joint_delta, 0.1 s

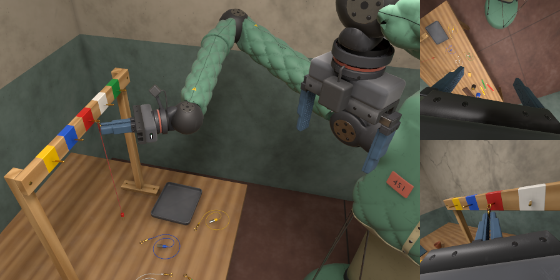R joints -9 106 10 128 6 -62 -79, 735 -551 478, 93 -36 4, -36 -93 0, 5. L joints 140 23 -95 99 -42 97 -103, 540 -60 664, 0 0 -100, 0 100 0, 110. Torso joints 623. Camera 917 134 981, -46 -62 -64, -80 60 0

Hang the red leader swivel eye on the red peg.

R496501501494498505502495
